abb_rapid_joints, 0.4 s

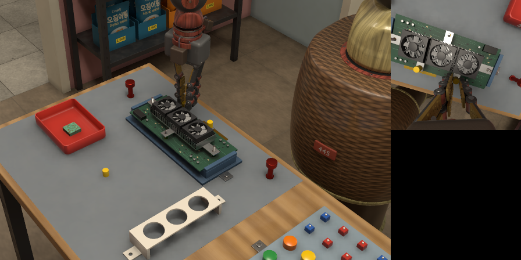R joints 42 8 43 104 -1 25 -56, 364 -299 70, 0 -1 -100, 26 -97 1, 13. Torso joints 265. Camera 1139 458 885, -56 -52 -64, -70 71 3
MoveAbsJ [41.8,7.9,42.9,104.1,-0.7,24.7,-56.0], vmax, fine, tool0;
g_MoveTo 13.4;
Set_torso [264.6];

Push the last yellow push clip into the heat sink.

MoveAbsJ [41.9,7.5,42.5,104.2,-0.4,25.5,-56.4], vmax, fine, tool0;
g_MoveTo 27.8;
